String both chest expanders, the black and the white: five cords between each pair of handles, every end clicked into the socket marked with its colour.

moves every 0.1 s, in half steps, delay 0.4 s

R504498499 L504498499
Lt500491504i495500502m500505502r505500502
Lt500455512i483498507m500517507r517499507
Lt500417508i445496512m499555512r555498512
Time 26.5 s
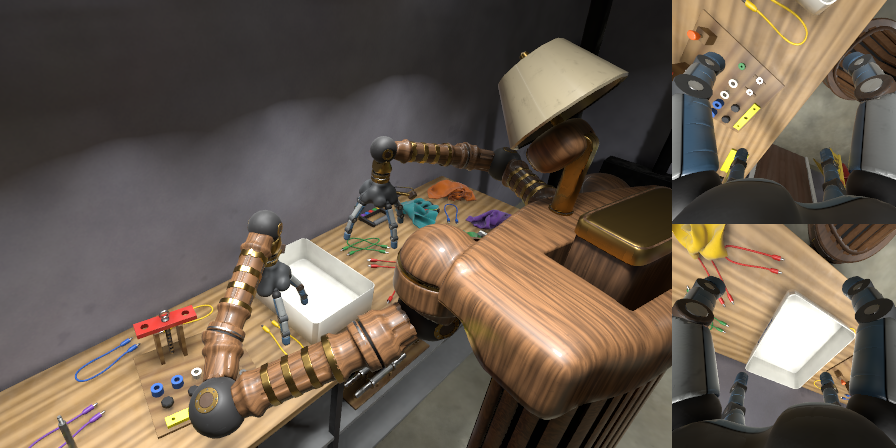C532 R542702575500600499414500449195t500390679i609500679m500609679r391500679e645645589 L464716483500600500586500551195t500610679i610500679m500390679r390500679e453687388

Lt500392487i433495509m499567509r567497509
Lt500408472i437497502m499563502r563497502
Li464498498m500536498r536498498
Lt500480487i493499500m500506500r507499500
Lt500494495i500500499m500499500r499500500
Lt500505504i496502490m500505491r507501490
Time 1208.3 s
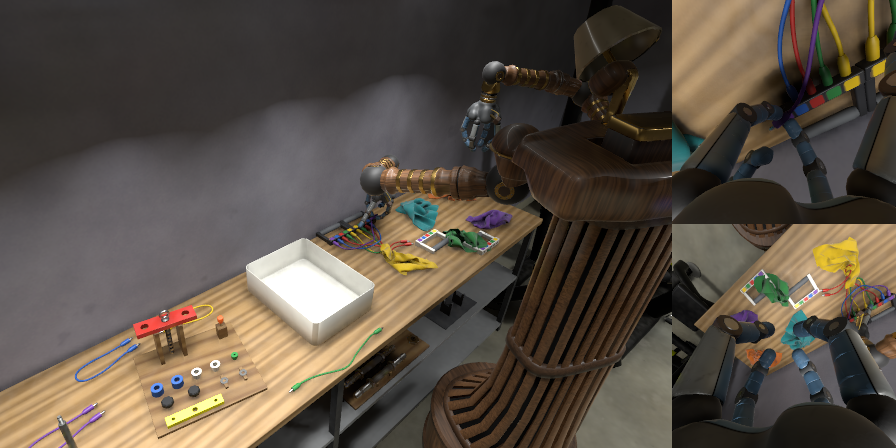C532 R648664675500600500421500562044t500468678i531500679m500531678r468500679e750611691 L559773710487599508447500415163t500648655i515499678m500466632r486500678e543674607

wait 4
L504500497
L505502495502500502500
L505504495
L504504497503500504500
L502504498
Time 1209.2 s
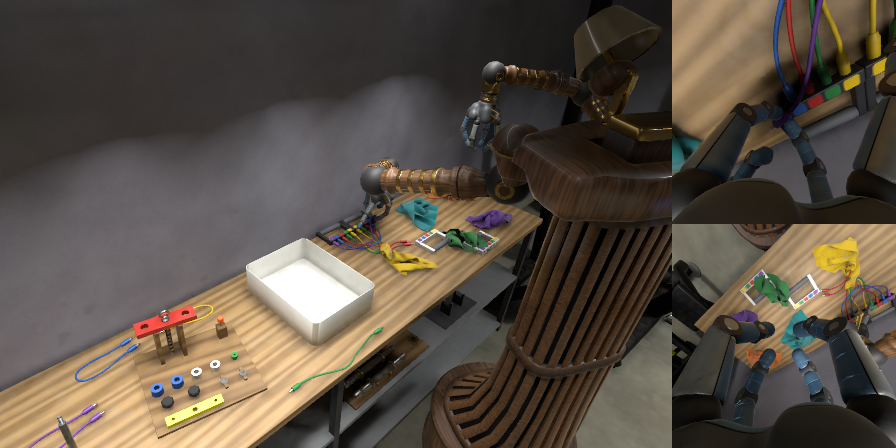C532 R648664675500600500421500562044t500468678i531500679m500531678r468500679e750611691 L558775711486599509447500415163t500648655i515499678m500466632r486500678e544674607

L502506498500500502500
L502508500500500502500
hold
L502508498500500502500
hold
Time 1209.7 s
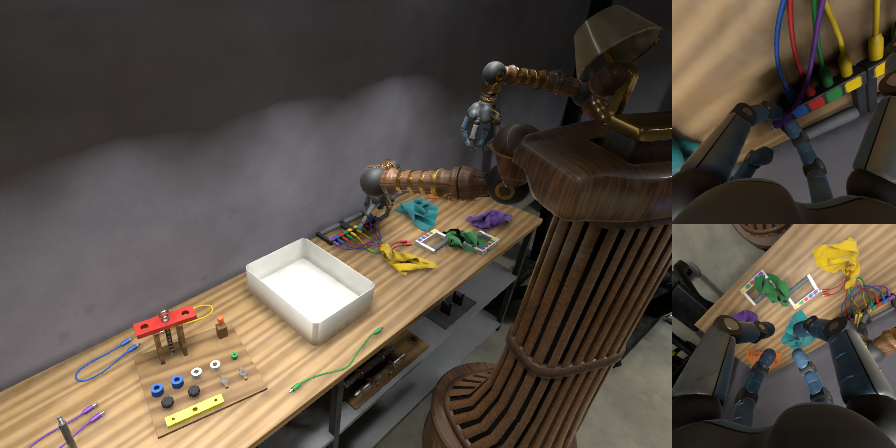C532 R648664675500600500421500562044t500468678i531500679m500531678r468500679e750611691 L559776710484598510447500415163t500648655i515499678m500466632r486500678e543675607

hold
L502508498
L502510498
hold
hold
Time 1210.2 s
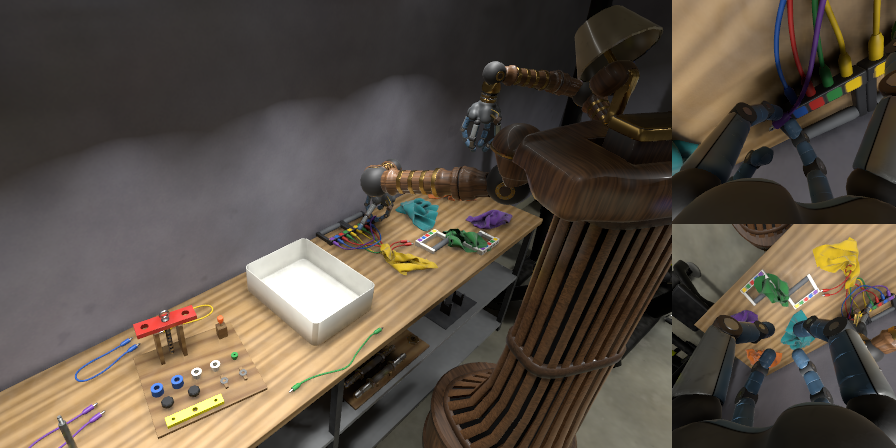C532 R648664675500600500421500562044t500468678i531500679m500531678r468500679e750611691 L559776710482598511447500415163t500648655i515499678m500466632r486500678e544675607

hold
L504500497
L504492497
L504486497
L504482497
L504486497
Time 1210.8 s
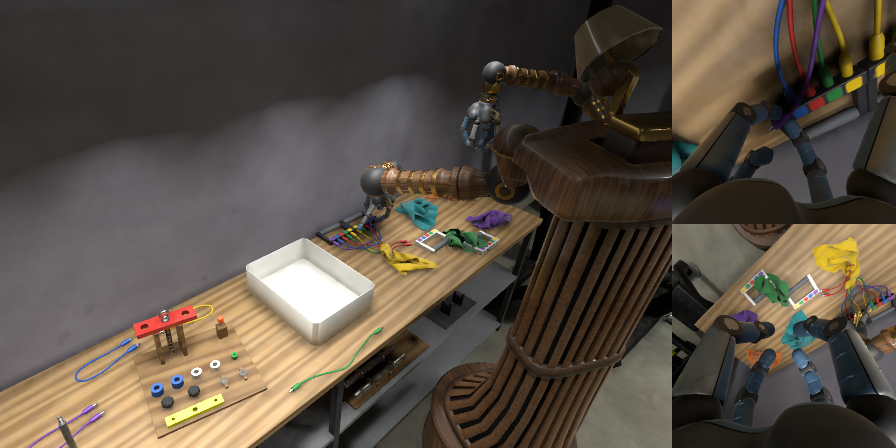C532 R648664675500600500421500562044t500468678i531500679m500531678r468500679e750611691 L559776710482598511447500415163t500648655i516499679m500466632r487500677e544675607

hold
hold
hold
hold
hold
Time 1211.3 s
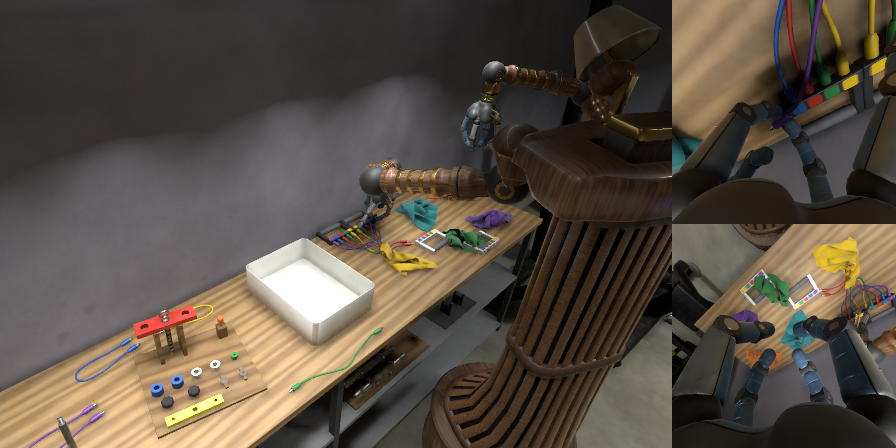C532 R648664675500600500421500562044t500468678i531500679m500531678r468500679e750611691 L559774710482598511447500415163t500648655i516499679m500466632r486500678e543674606

hold
Li483501490r516500490
hold
hold
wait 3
Lr515499491
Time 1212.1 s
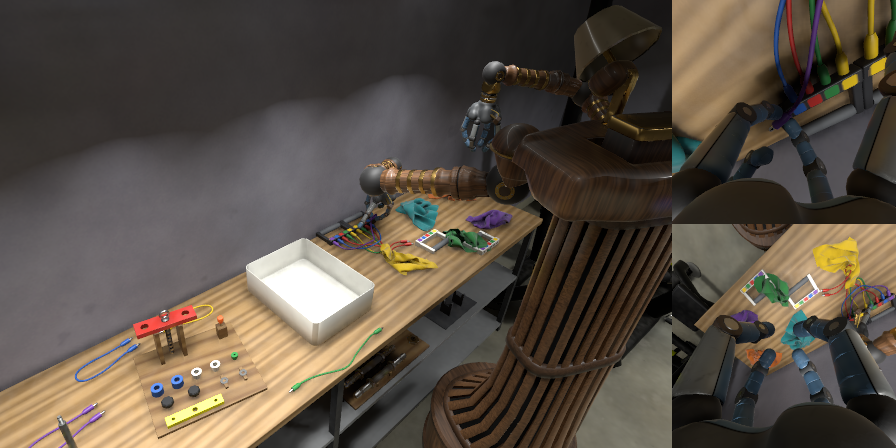C532 R648664675500600500421500562044t500468678i531500679m500531678r468500679e750611691 L559774710482598511447500415163t500648655i516500679m500466632r487501677e543674607

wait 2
L504498497500490500500
L507498495502480500500
L511498492502472498500e508502511
L511498490500466498500e512508514
L511496490500462500500e514512514
L513498490500462498500e514512514
L513498490500464498500
L513498490500464498500
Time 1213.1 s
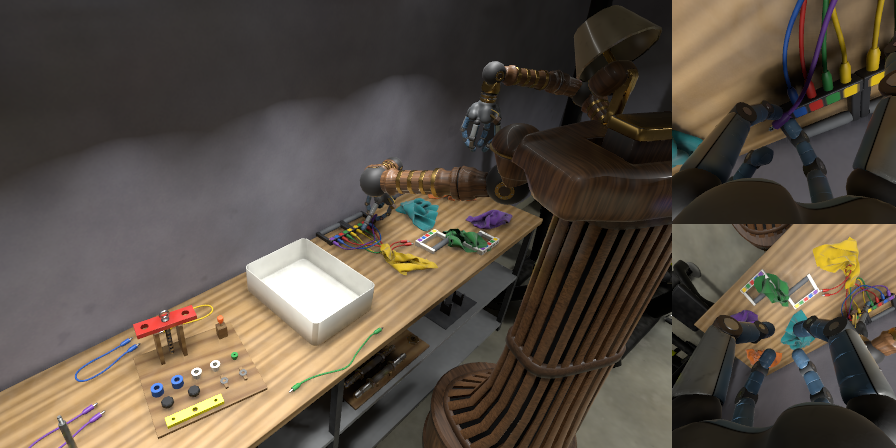C532 R648664675500600500421500562044t500468678i531500679m500531678r468500679e750611691 L560774709482598509459501409163t500648655i516500679m500466632r487500677e543674607

L513496492500464500500
L513498492500464500500
L513498492500464498500
L511498490500464498500e512510512
L510498488500462498500e510508511
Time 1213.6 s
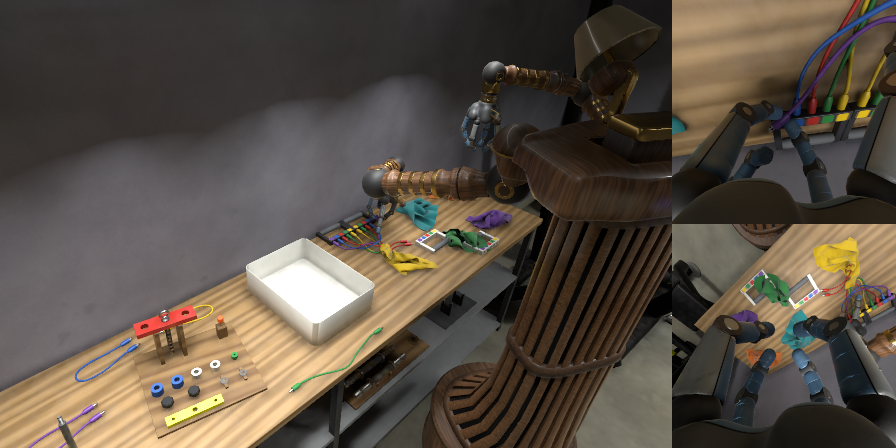C532 R648664675500600500421500562044t500468678i531500679m500531678r468500679e750611691 L563774707482598502495501400163t500648655i516500679m500466632r487500677e546677608

L513498490500462498500e511510508
L513498490500464500500
L511498490500464500500
L511498492502464498500
L511500492502466498500
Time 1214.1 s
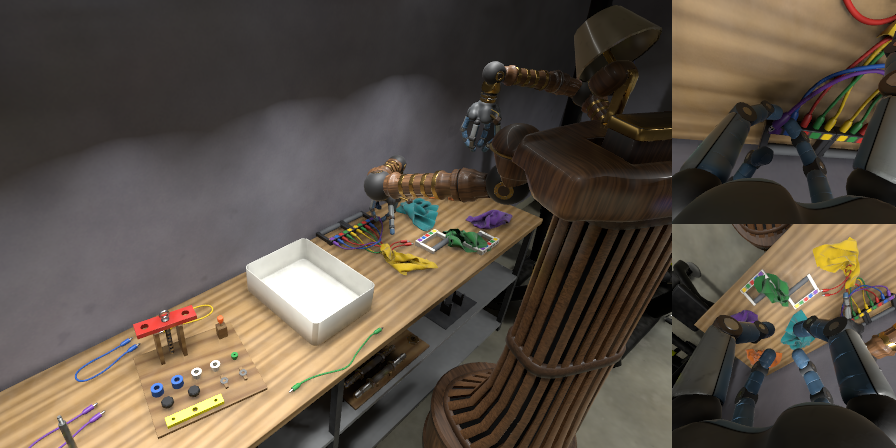C532 R648665675500600500421500562044t500468678i531500679m500531678r468500679e750611691 L565774704484599496531501405163t500648655i516500679m500466632r487500677e548681610

L509514491500474500500
L507524493500484500500e514514510
L506526497500492500500e511508508
L504522499
L502512500
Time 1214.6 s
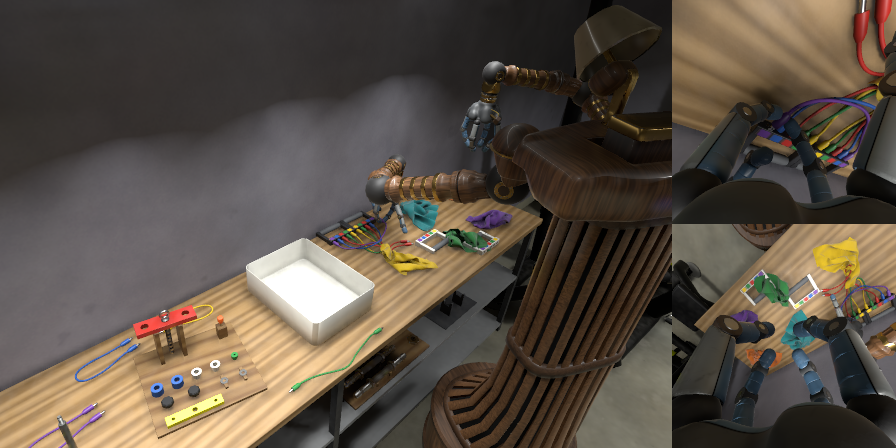C532 R648664675500600500421500562044t500468678i531500679m500531678r468500679e750611691 L568775702488599491564500423163t500648655i516500679m500466632r487500677e550686609

L502502498
hold
hold
hold
hold
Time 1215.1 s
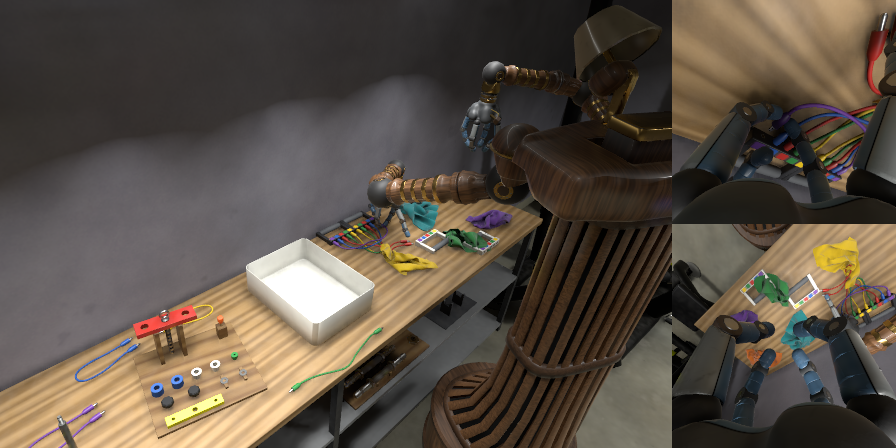C532 R648664675500600500421500562044t500468678i531500679m500531678r468500679e750611691 L569780702489599490568500427163t500648655i516500679m500466632r487500677e551687610

hold
L498498500504496497500
L494498503507492493500
L489500506509488491500
L487500508509488493500
L491500507505494495500
L497500507504498497500
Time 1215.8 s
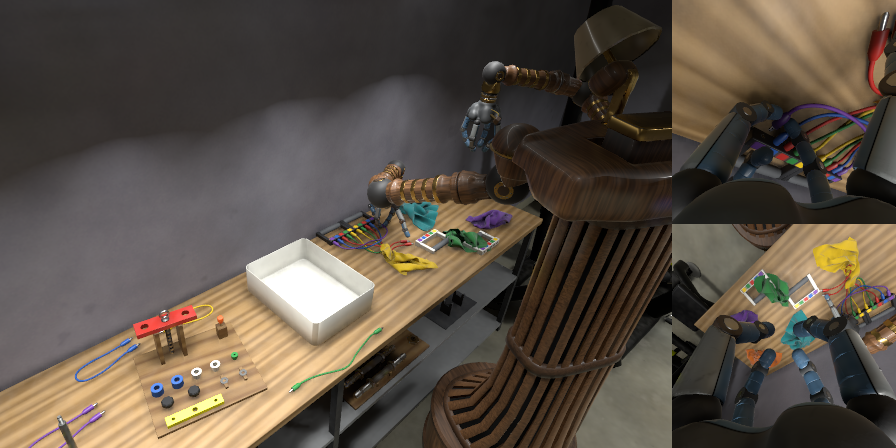C532 R648664675500600500421500562044t500468678i531500679m500531678r468500679e750611691 L569781702490599491569501427163t500648655i516500679m500466632r487500677e551688609

hold
L500498500
hold
hold
hold
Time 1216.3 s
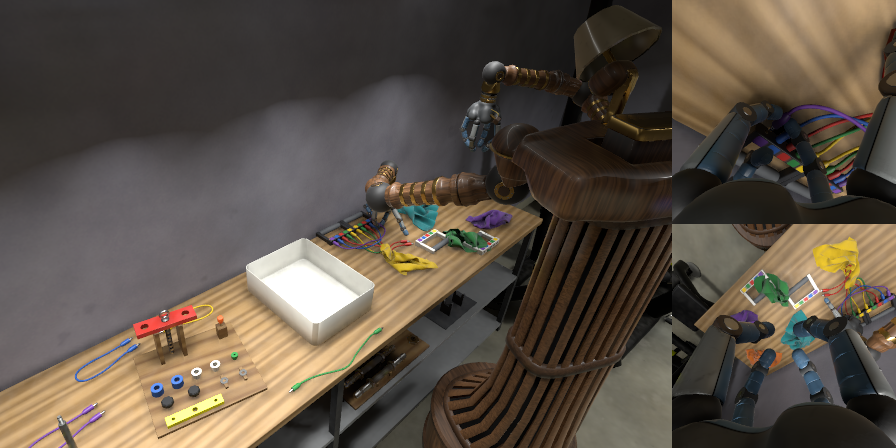C532 R648664675500600500421500562044t500468678i531500679m500531678r468500679e750611691 L566781704496600496574500433163t500648655i516500679m500466632r487500677e550690606

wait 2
L502498500
L500498502
L498496502
L498496502
L500498502
L500498502
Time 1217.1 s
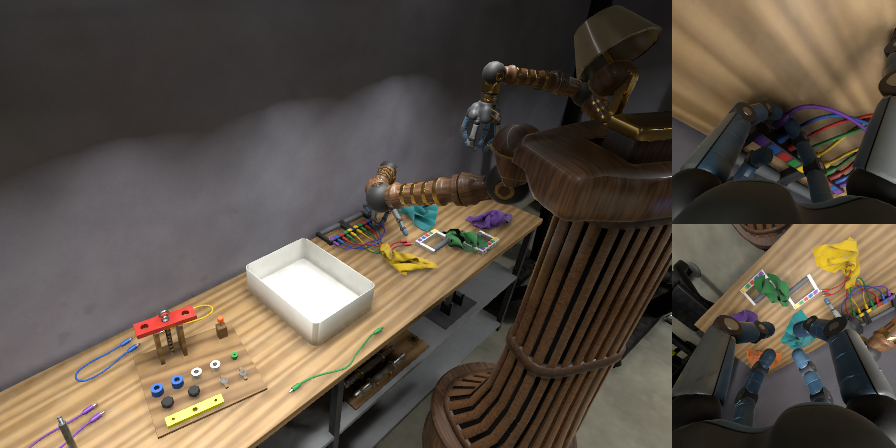C532 R648664675500600500421500562044t500468678i531500679m500531678r468500679e750611691 L565781705496600496574500433163t500648655i516500679m500466632r487500677e550690606

hold
L498498500
hold
hold
hold
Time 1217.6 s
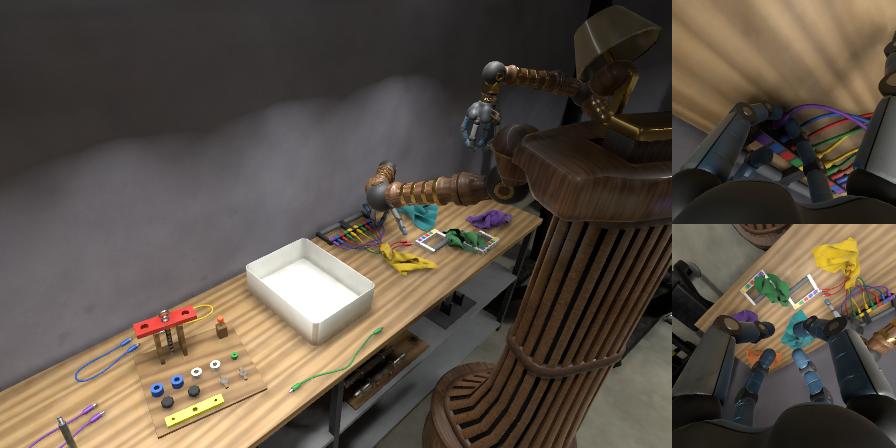C532 R648664675500600500421500562044t500468678i531500679m500531678r468500679e750611691 L565781706496600496574500433163t500648655i516500679m500466632r487501677e550690607

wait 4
L500498502500498500500
L499498504
L499498504
L499498504
hold
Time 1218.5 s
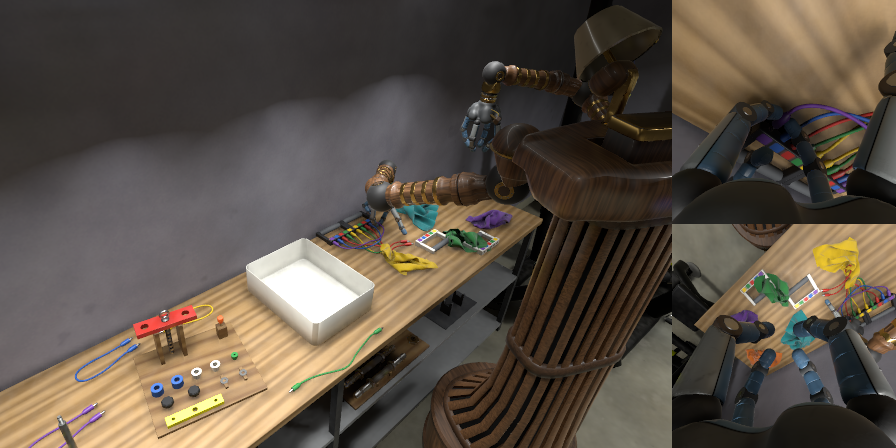C532 R648664675500600500421500562044t500468678i531500679m500531678r468500679e750611691 L564781706496600496574500433163t500648655i516500679m500466632r487501677e551690607

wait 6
L498498502
L496498503
L496498503
L497498505
hold
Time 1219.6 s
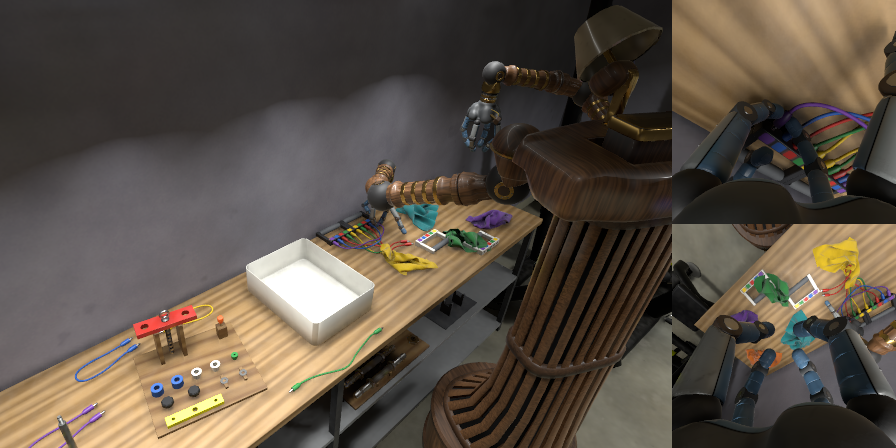C532 R648664675500600500421500562044t500468678i531500679m500531678r468500679e750611691 L564781707496600496575500433163t500648655i516502679m500466632r487503677e551690608

hold
hold
hold
hold
hold
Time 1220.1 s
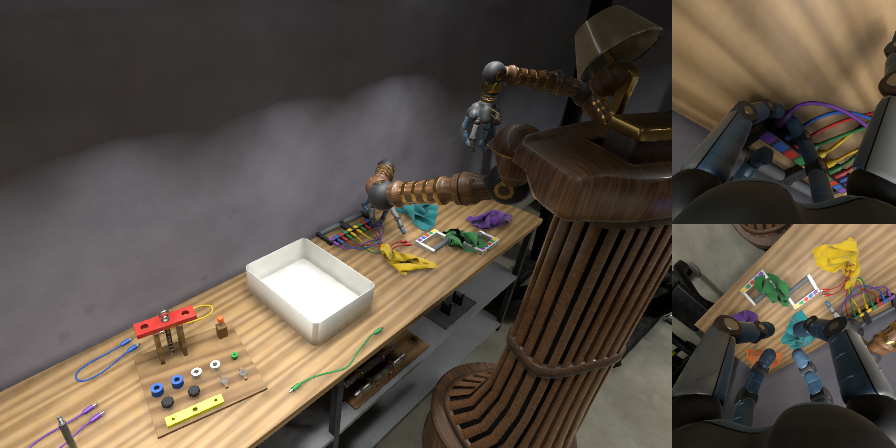C532 R648664675500600500421500562044t500468678i531500679m500531678r468500679e750611691 L563781707496600496575500433163t500648655i516504679m500466632r487505677e552689609

hold
L496498503500502502500
L495498505500504502500
hold
L494496503
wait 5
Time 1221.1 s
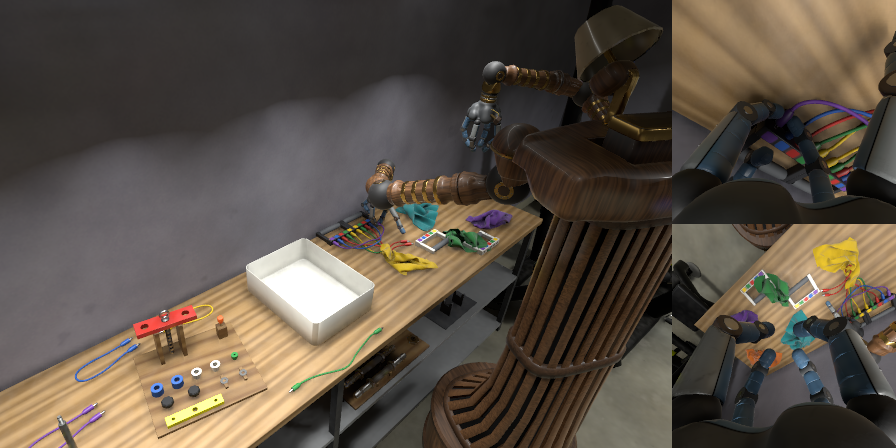C532 R648664675500600500421500562044t500468678i531500679m500531678r468500679e750611691 L563781708496600496573500432163t500648655i516502679m500466632r487507677e552689609

L494498503
L492498503
L492498503
hold
hold
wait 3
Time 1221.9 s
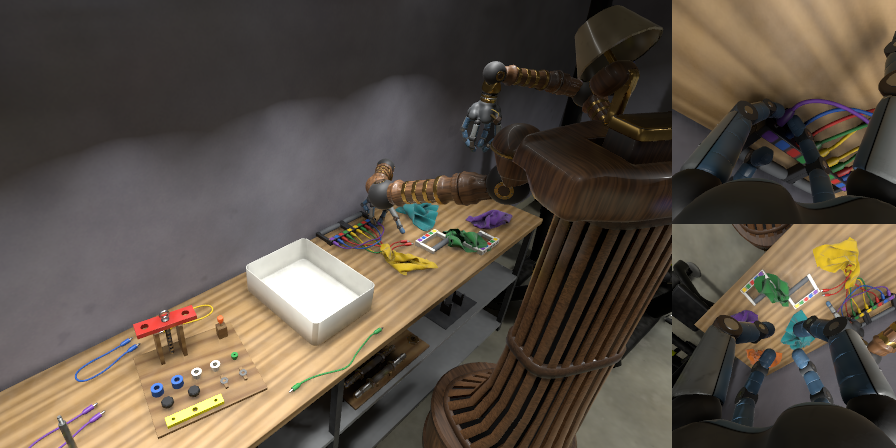C532 R648664675500600500421500562044t500468678i531500679m500531678r468500679e750611691 L563781708496600495573500432163t500648655i516504679m500466632r488509677e552689610

hold
L492498503
L491498505
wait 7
L496498499
L499496494
L503496492
L505496491
hold
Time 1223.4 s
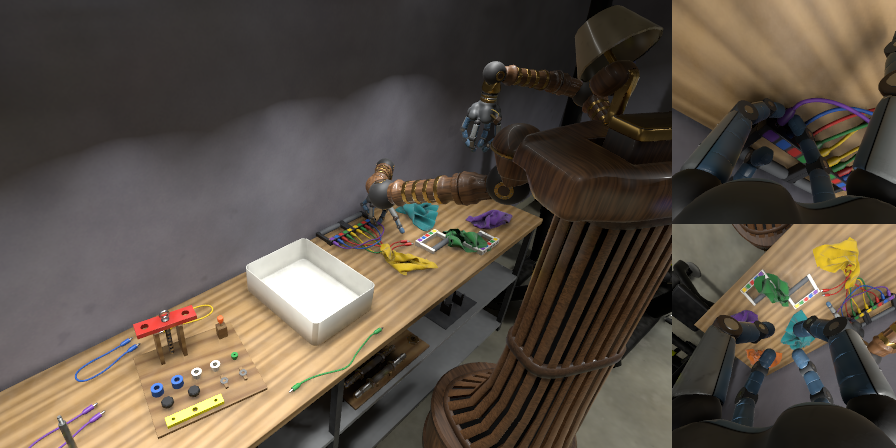C532 R648664675499600500421500562044t500468678i531500679m500531678r468500679e750611691 L562781708496600495573500432163t500648655i516505679m500466632r488510676e552689610

L502498498
hold
hold
Li500501500r492500501
hold
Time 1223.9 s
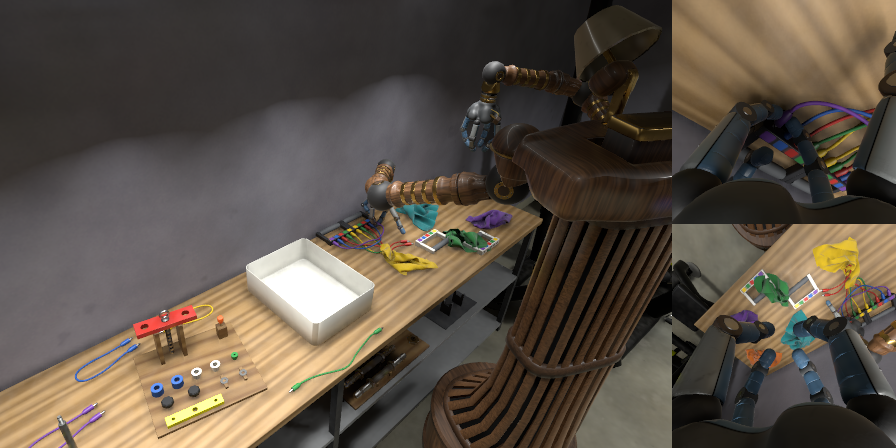C532 R648664675500600500421500562044t500468678i531500679m500531678r468500679e750611691 L563781707496600496573500432163t500648655i516500679m500466632r488504677e551689608

hold
Li499500500r492499500
Lr492498500
hold
Lr490497502
Lr491496504
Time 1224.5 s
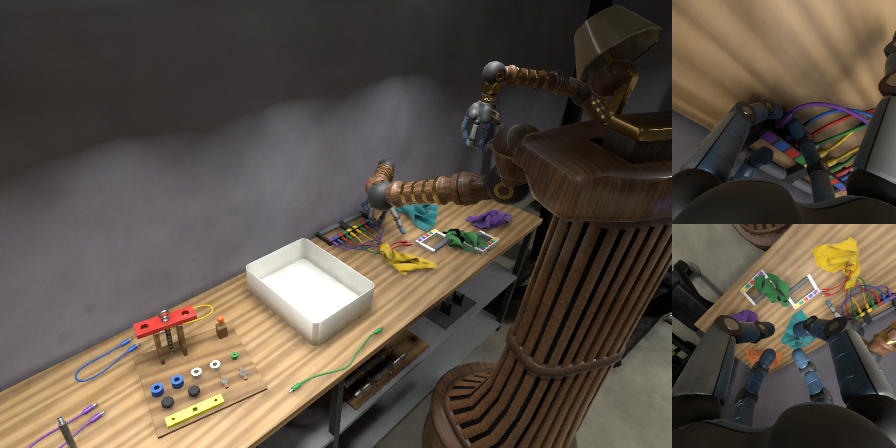C532 R648664675500600500421500562044t500468678i531500679m500531678r468500679e750611691 L563781707496600496574500432163t500648655i516501679m500466632r484505676e551689608

Lr493496505
Lr500496503
Lr505497501
Lr507497500
Lr507498500
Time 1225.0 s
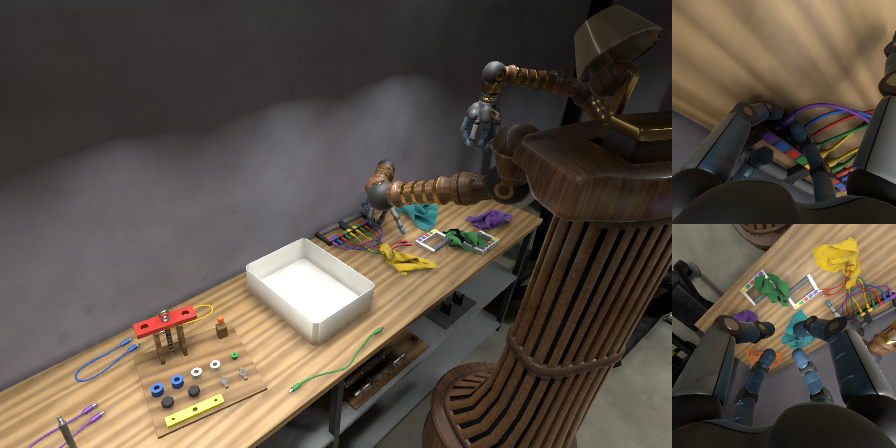C532 R648664675500600500421500562044t500468678i531500679m500531678r468500679e750611691 L563781707496600496574500432163t500648655i516500679m500466632r478504675e551689608

Lr504499500
L507498495r501500499
L513498490r497500499e500500500
L516500487502502500500r492502500e498498498
L516498485500504500500r492503500
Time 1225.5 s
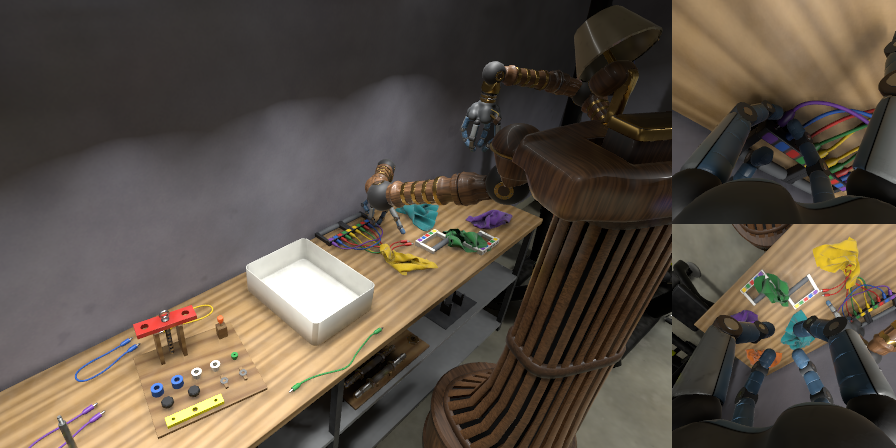C532 R648664675500600500421500562044t500468678i531500679m500531678r468500679e750611691 L563781707496600496574500432163t500648655i516500679m500466632r484503677e551689608

L514496486500508498500i501500500r495501501
L513498490500510498500r502498502
L509498495500508500500r507496500
Lr507496500
Li501500500r504497501
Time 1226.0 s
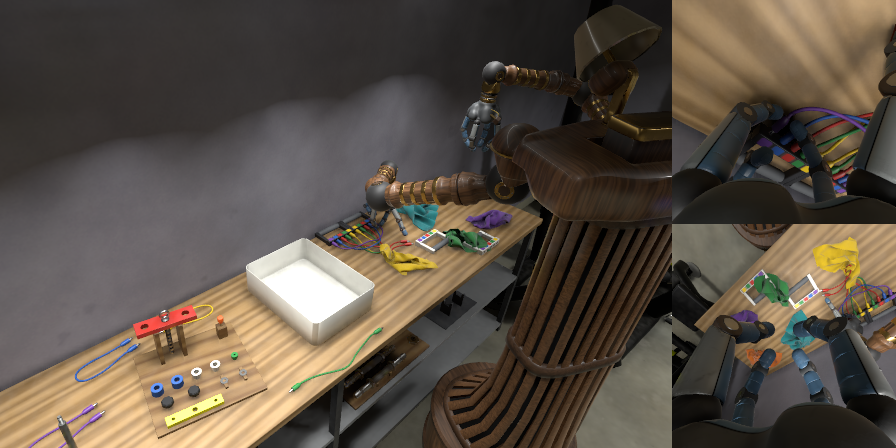C532 R648664675500600500421500562044t500468678i531500679m500531678r468500679e750611691 L566781704496600496572501430163t500648655i516500679m500466632r477505676e550689606

hold
hold
hold
hold
L501498496
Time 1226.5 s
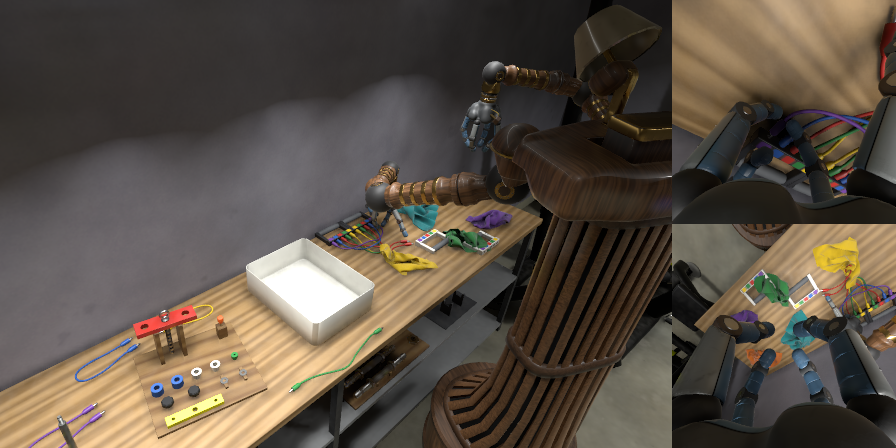C532 R648664675500600500421500562044t500468678i531500679m500531678r468500679e750611691 L567781704496600497569500427163t500648655i517500679m500466632r482500678e549690605

L499498492
L497498490
L499498492
L501498496
L502498498
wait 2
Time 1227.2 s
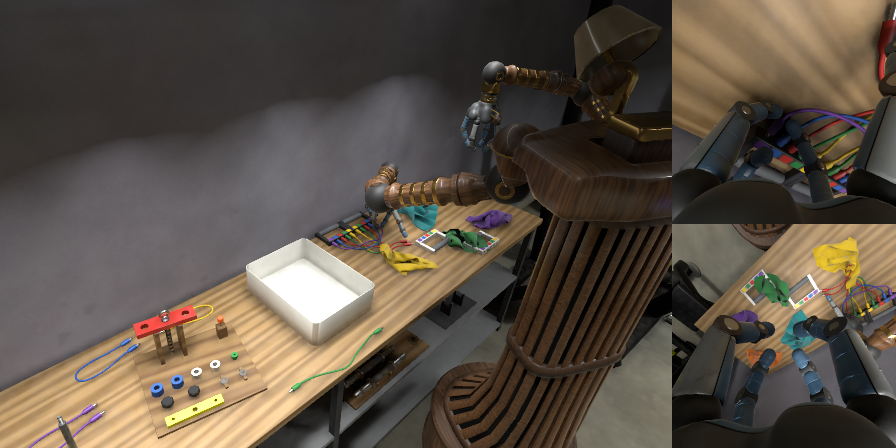C532 R648664675500600500421500562044t500468678i531500679m500531678r468500679e750611691 L566781702496600497569500427163t500648655i517500679m500466632r483500679e549690604

Li491500498r509500498
hold
Li491500498r509500498
Li493500498r507500497
Li490499496r511500495
Li486499493r513500494
Li484499490r514500493
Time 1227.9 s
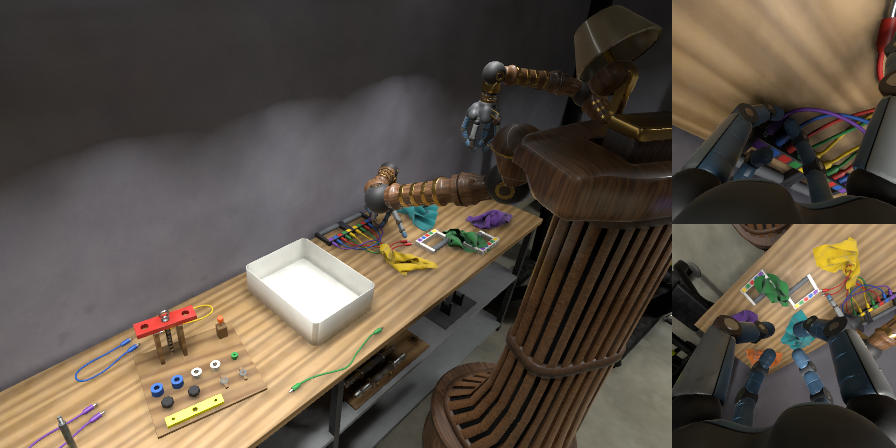C532 R648664675500600500421500562044t500468678i531500679m500531678r468500679e750611691 L566781702496600497569500427163t500648655i512500678m500466632r489500678e549690604

Li483498490r516500490
hold
Li484498489
Li484498490r516500490
hold
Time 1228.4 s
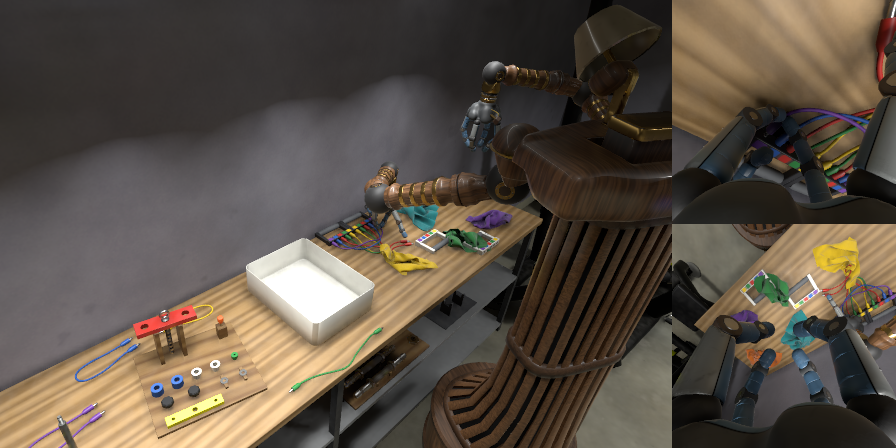C532 R648664675500600500421500562044t500468678i531500679m500531678r468500679e750611691 L566781702496600497569500427163t500648655i509500678m500466632r491500678e549690604

Li508500501r492500501
hold
Li508500501r492500501
Li507500501r494500501
Li503500500r499500500
Li501500500r501500500
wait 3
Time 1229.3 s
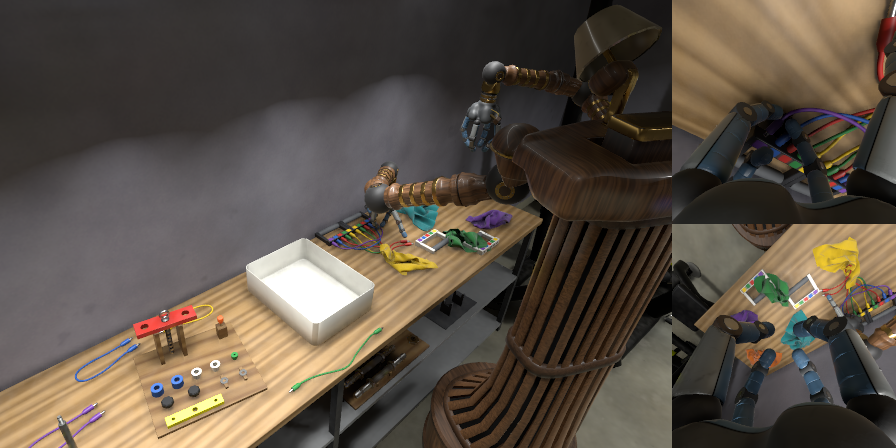C532 R648664675500600500421500562044t500468678i531500679m500531678r468500679e750611691 L566781702496600497569500427163t500648655i517500679m500466632r484500679e549690604

hold
hold
L504496497
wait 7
Lr498500500
hold
hold
hold
hold
hold
hold
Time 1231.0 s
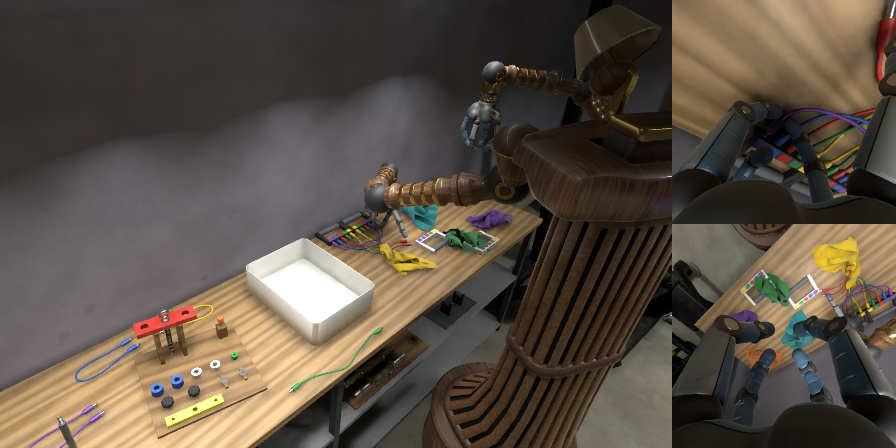C532 R648664675500600500421500562044t500468678i531500679m500531678r468500679e750611691 L566781702496600497569500427163t500648655i518500679m500466632r483500679e548690604

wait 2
L498498502502498502500
L493498507507496503500
L491498507507494503500
L491498507505496503500
L493502507
L497502505502500502500r498497501
L498502502r496493502
Lr495488503
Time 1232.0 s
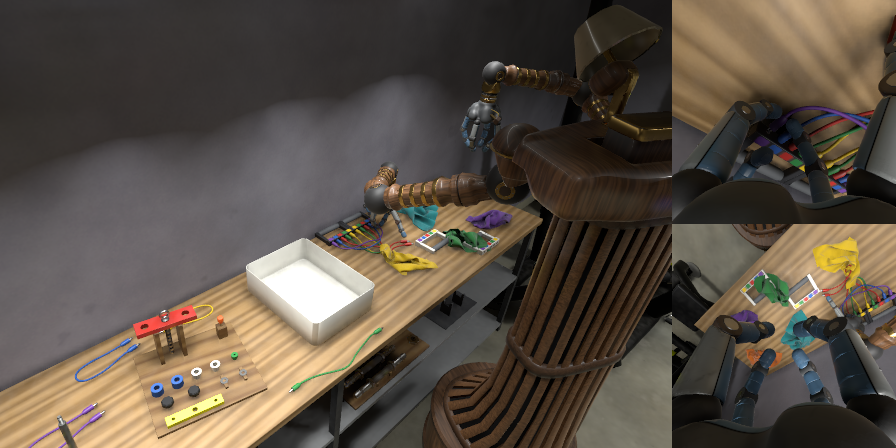C532 R648664675500600500421500562044t500468678i531500679m500531678r468500679e750611691 L564781704494600500571504430163t500648655i518500679m500466632r484502678e548690603

Lr493487504
Li500499501r492487504
Lr489487505
Lr487488505
Li500500499r485488505
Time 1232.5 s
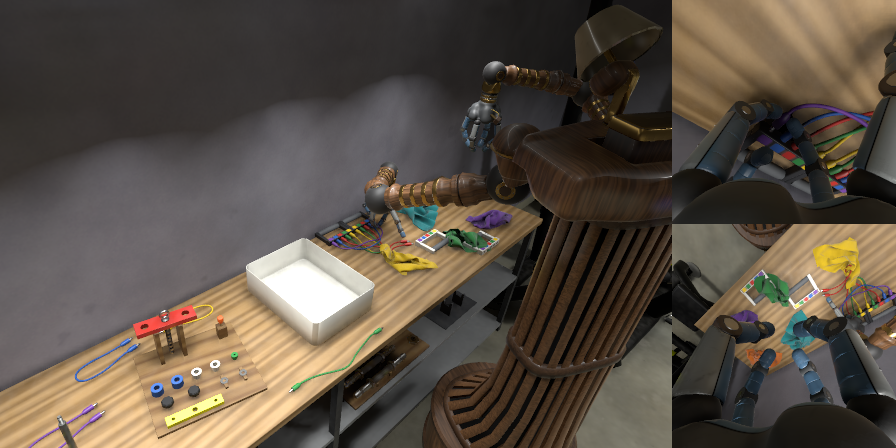C532 R648664675500600500421500562044t500468678i531500679m500531678r468500679e750611691 L564782705493600501571505430163t500648655i517500679m500466632r485502678e549690603

Lr486492504
Lr487495503
Li501500500r489498503
Lr492500502
Lr495502502
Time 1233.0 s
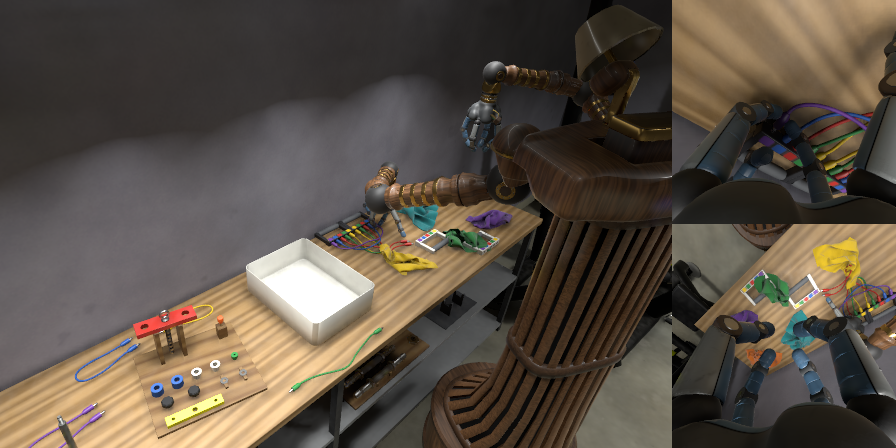C532 R648664675500600500421500562044t500468678i531500679m500531678r468500679e750611691 L564781705493600501571505430163t500648655i517500679m500466632r482497680e549690604

Lr497502502
Li497500501r504502501
Lr508501499
Li496500501r508499499
Li496501500r508497498
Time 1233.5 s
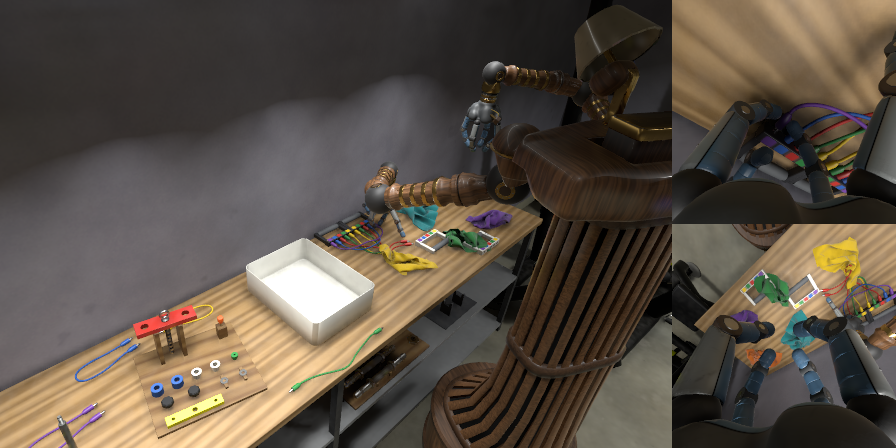C532 R648664675500600500421500562044t500468678i531500679m500531678r468500679e750611691 L563782705493600501571506430163t500648655i517500678m500466632r480500679e549690604

Lr509496497
Li496501498r509495496
Li496502497r509494494
Li498502497r505494496
Li499503498r502494497
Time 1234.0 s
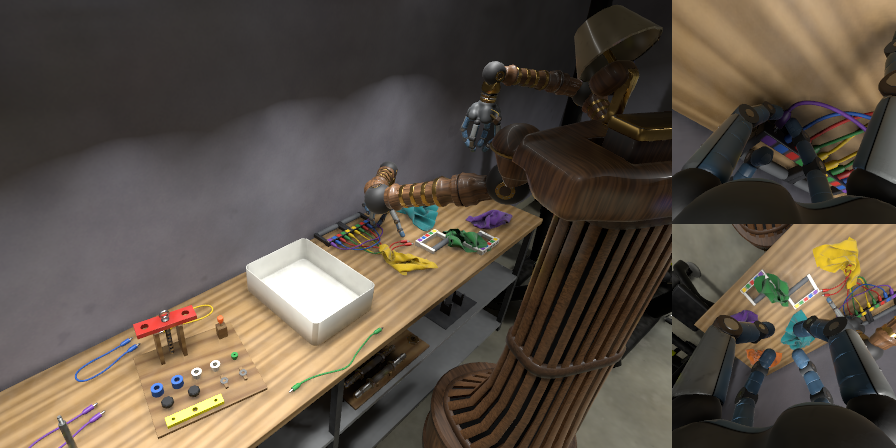C532 R648664675500600500421500562044t500468678i531500679m500531678r468500679e750611691 L563781705493600501571506430163t500648655i515500680m500466632r485501680e548690603

Li498503497r501494498
Lr500495498
Li496504498r500496498
Li495503499r500497499
Li494501500r500498501
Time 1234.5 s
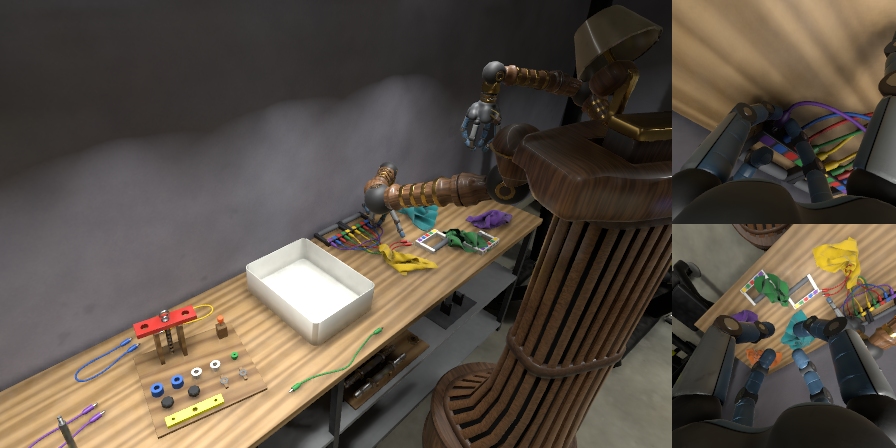C532 R648664675500600500421500562044t500468678i531500679m500531678r468500679e750611691 L563782705493600501571506430163t500648655i516500678m500466632r486499679e548690603

Li492500499r502499501
L499500496i493499499r505500500
L497502494i495497499r507501499
Li497496498r508501498
Li499495498r508502497
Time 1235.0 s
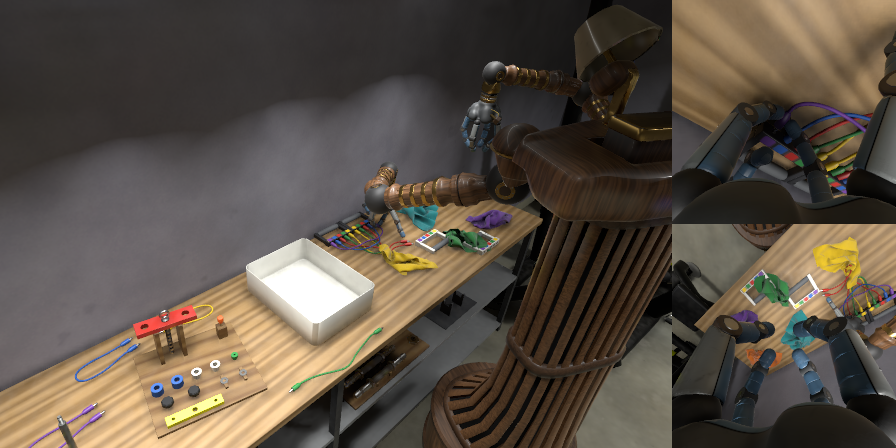C532 R648664675500600500421500562044t500468678i531500679m500531678r468500679e750611691 L563782705493600501571506430163t500648655i514501679m500466632r484499679e549690603

L499504496i503494499r508502496
Li504494499r505502496
Li494500499r506500498
Li483502491r517500490
Lr516499490
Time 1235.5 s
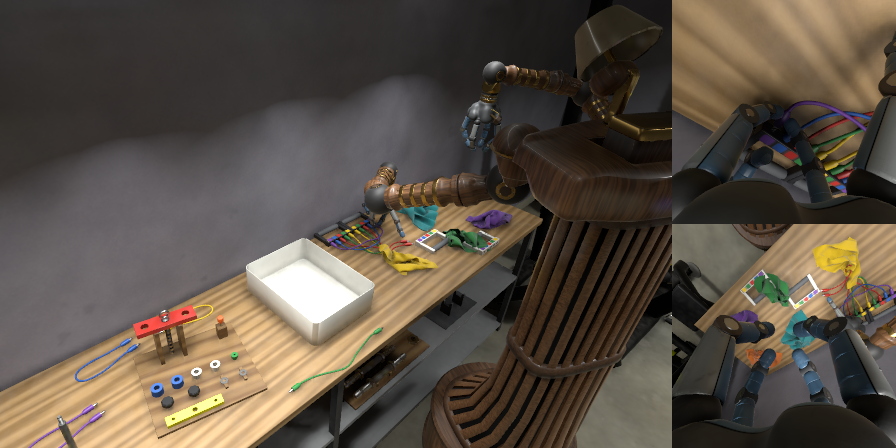C532 R648664675500600500421500562044t500468678i531500679m500531678r468500679e750611691 L563781705493600501571506430163t500648655i516500680m500466632r486500680e548690603

hold
Li485501491
hold
Li486501492
hold
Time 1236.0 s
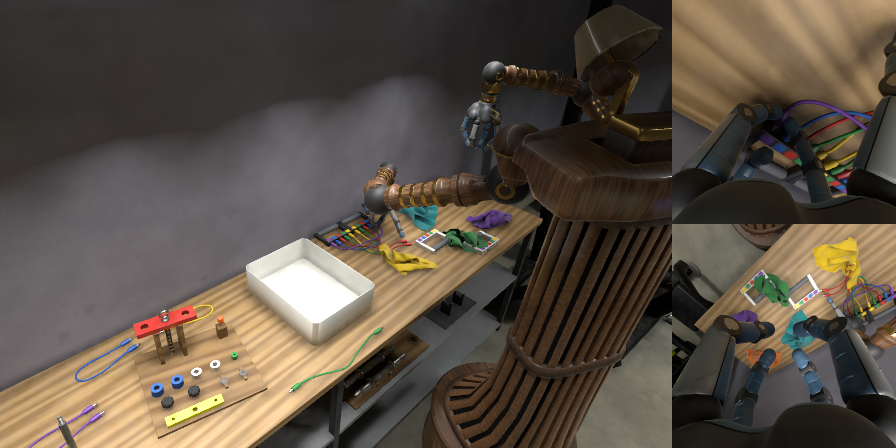C532 R648664675500600500421500562044t500468678i531500679m500531678r468500679e750611691 L563781705493600501571506430163t500648655i516499679m500466632r488501679e548690603

Lr516499491
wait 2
L504500497496500503500
L504498499493500507500
L506496499492500511500
L506494501490500512500
L504492501490502512500
L502492502493502509500
